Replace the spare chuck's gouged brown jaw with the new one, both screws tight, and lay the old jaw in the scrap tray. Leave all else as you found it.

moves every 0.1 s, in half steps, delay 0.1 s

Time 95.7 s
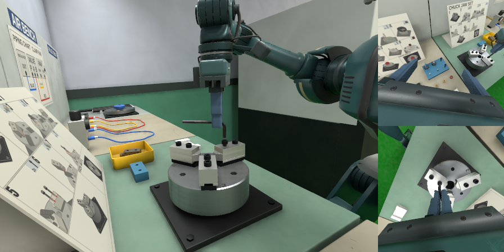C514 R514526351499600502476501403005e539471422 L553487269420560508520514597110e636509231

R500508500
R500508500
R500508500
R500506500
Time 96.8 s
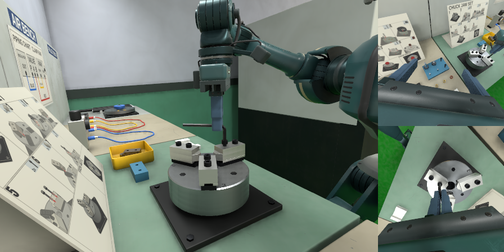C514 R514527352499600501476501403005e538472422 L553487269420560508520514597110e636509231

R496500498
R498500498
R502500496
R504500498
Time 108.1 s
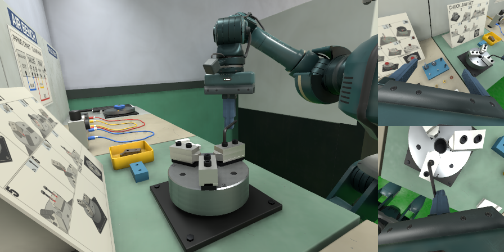C514 R522531369499600499407499537007e548460439 L553487269420560508520514597110e636509231

R476492501
R478474491
R484458485502500502500
R495462484506502514500
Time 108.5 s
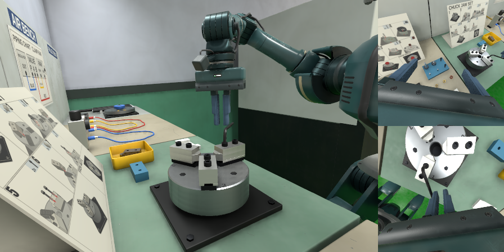C514 R517526368500600500407500536012e547460436 L553487270420560508520514597110e636509232

R503476484509502526500
R508490486515504539500
R512496486518506547500
R516500487518506551500
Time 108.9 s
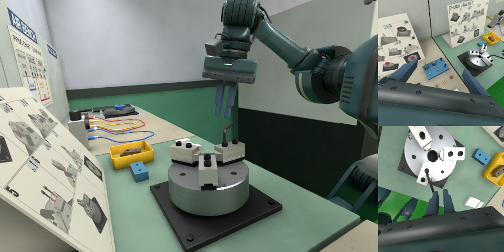C514 R519522364469594513414466537012e553451429 L553487269420560508520514597110e636509231

R518502489516506551500e550448434
R518504489516504551500
R520504489516504551500
R520506489516504551500
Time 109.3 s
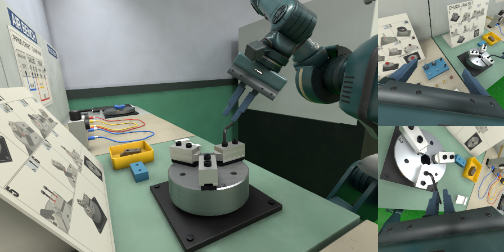C514 R523523362440577523431436534012e564442413 L553487269420560508520514597110e636509231

R520504491516504551500e543494405
R516502493513504540500e518510427
R512502494507502530500e500516452
R506502498503502516500e495512474
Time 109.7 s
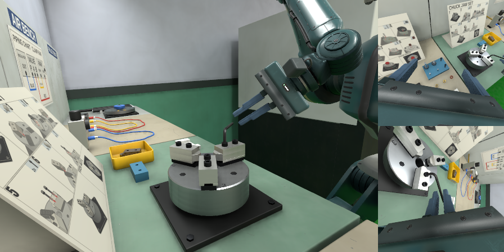C514 R526524360420552531456415529012e569442397 L553487269420560508520514597110e636509231

hold
hold
hold
hold
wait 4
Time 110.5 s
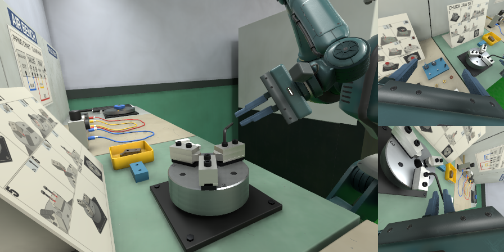C514 R526524360420550532458414528012e569443396 L553487269420560508520514597110e636509231

R498502500
R490510504502496500500
R480518507502490502500
R478520509502492502500
R480516507502494500500
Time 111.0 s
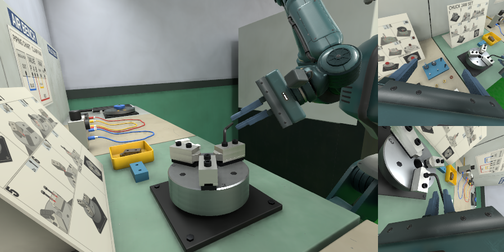C514 R522527361418549529457413525012e567444396 L553487270420560508520514597110e636509231

R484512505
R486508504
R492504502
hold
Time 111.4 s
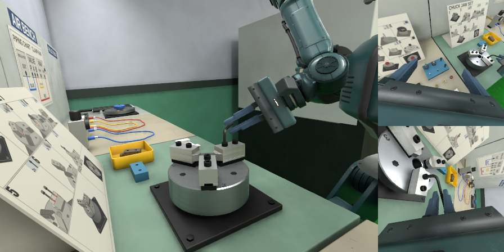C514 R520529362417549528457413524012e565445396 L553487269420560508520514597110e636509231

hold
R500500500500500500488
hold
hold
hold
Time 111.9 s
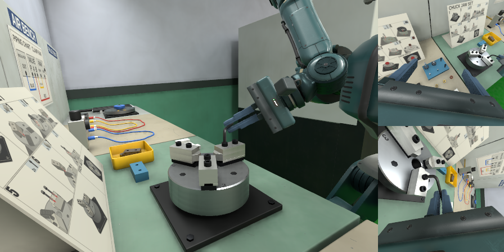C514 R520528362417549528457413524006e565445396 L553487270420560508520514597110e636509231

R502500500
R500492500
R500480500502500498500
R498468508496504498500
R491468522488508496500
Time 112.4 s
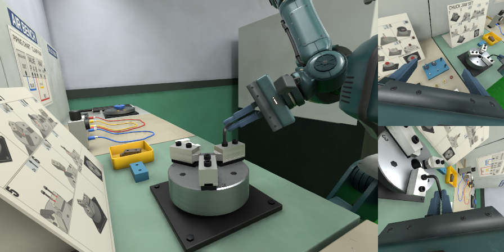C514 R520525363418550528456414525005e566443400 L553487269420560508520514597110e636509231

R483482543468518497500
R476498563446528498500e472502607
R471516581430538498500e457522641
R469530593422544497500
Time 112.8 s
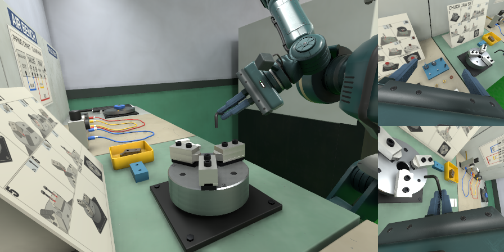C514 R516523373423559524461427555005e561444422 L553487269420560508520514597110e636509231

R469538595418550495500
R471542595416554493500
R469544597418558491500e513578663
R469542597422558487500e533590653
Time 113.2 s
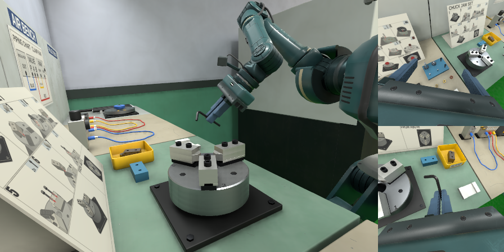C514 R509532394432573510490477597005e560457458 L553487269420560508520514597110e636509231

R471540591427558484500e545598636
R471538589431558482500e552608616
R469542589433560480500e555630602
R469548591435562476500e557644584
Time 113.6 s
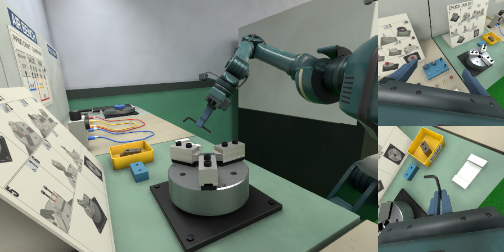C514 R503541414443582494533530590005e571482484 L553487269420560508520514597110e636509231

R471554591441562474500e554618556
R473558585447556474500e545580534
R480554561463540481500e527544517
R491546534480522489500 Le496504500
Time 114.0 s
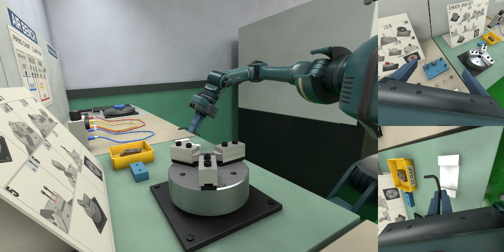C514 R497553433454586479572550548005e580501493 L553487269420560508520514597110e636509231

R496528512492510496500
R498512502
R500502500
hold
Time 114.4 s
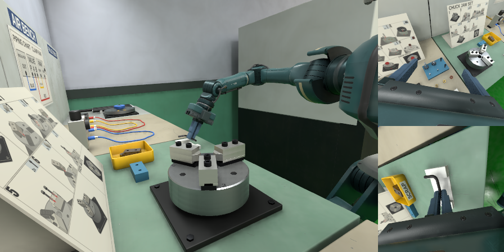C514 R496558435455586478577550540005e580501493 L553487269420560508520514597110e636509231

hold
R500506498502500498500
R500512498502502496500
R500514500502502496500
R500512502
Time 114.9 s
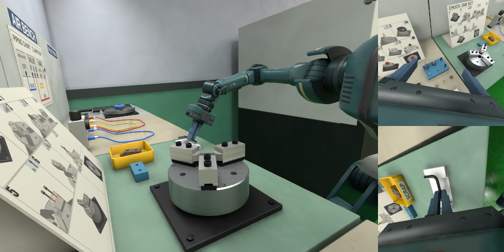C514 R496560435456587479578548540005e579501492 L553487269420560508520514597110e636509231

R500508500
R500508500
hold
R500502500
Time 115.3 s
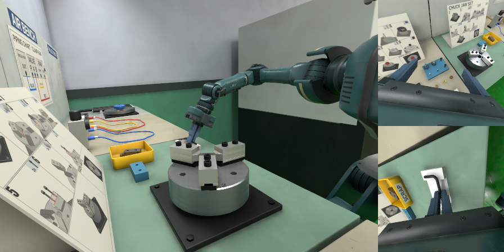C514 R496562435457588479578548540005e579501492 L553487269420560508520514597110e636509231

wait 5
R500500498
hold
hold
hold
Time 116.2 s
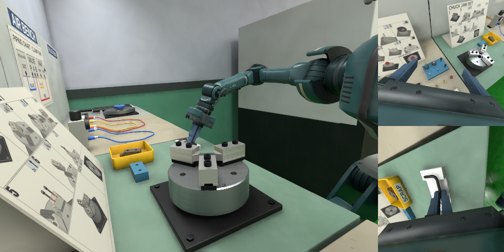C514 R496562435457588479578548540005e579501492 L553487269420560508520514597110e636509231

R500502500500500500510
R500502500500500500507
hold
hold
R502498502
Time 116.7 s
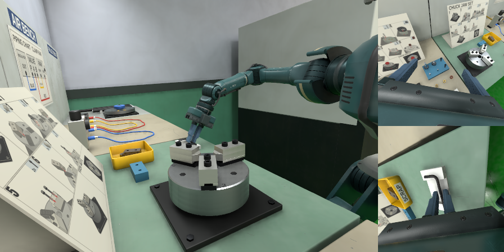C514 R496562435457588479578548540012e579501492 L553487269420560508520514597110e636509231

R508488504
R514470506
R522442511
R530418515
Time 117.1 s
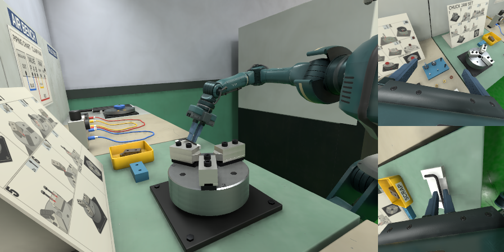C514 R498557436457588479578548540012e583502494 L553487269420560508520514597110e636509231

R535400517
R537398517
R532412515
R522436511
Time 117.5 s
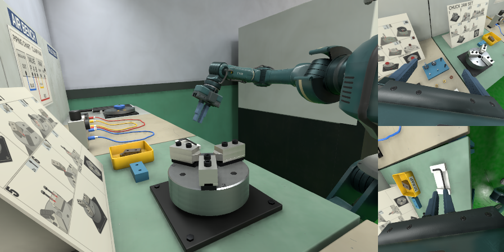C514 R506537440456588479578548540012e589504496 L553487269420560508520514597110e636509231

R510468504
R502492500
hold
R500500500
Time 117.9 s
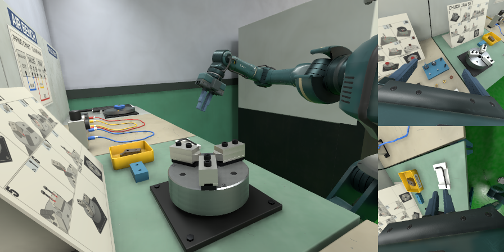C514 R508531441457588479578548540012e589504496 L553487269420560508520514597110e636509231

hold
hold
hold
hold
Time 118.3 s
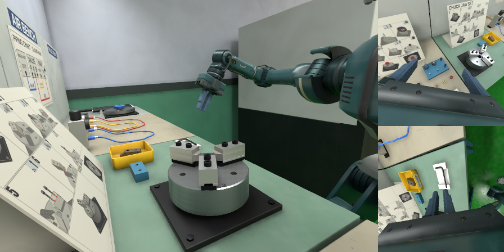C514 R508531441457588479578548540012e589504496 L553487269420560508520514597110e636509231

hold
hold
hold
hold
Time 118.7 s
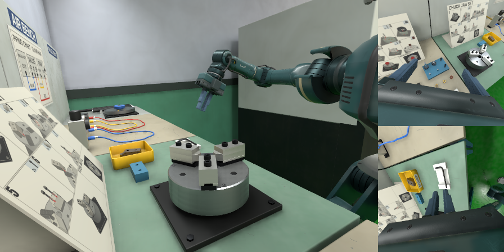C514 R508531441457588479578548540012e589504496 L553487269420560508520514597110e636509231

done
